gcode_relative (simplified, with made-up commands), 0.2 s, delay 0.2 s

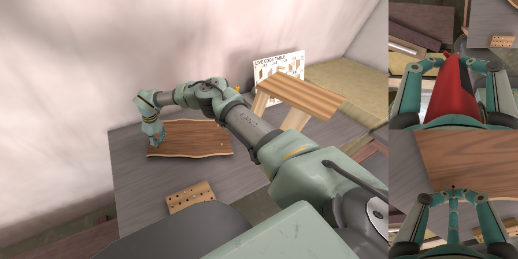R 609 -63 932, 0 0 -100, -86 -51 0, 3, tips 0 -9 146, 9 5 146, -9 6 146. L 377 289 1362, 2 1 -100, 51 -86 0, 39, tips 0 24 145, 19 -17 146, -31 -10 146. Base. Head -24 47. Camera 100 -31 1530, 62 -28 -73, -41 -91 0

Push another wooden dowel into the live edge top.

T1 G91 G1 X0.1 Y-0.1 Z-6.3 A0.0 B0.0 C0.0 S0.0
T2 G91 G1 X0.0 Y0.0 Z0.0 A0.0 B0.0 C0.0 S23.9
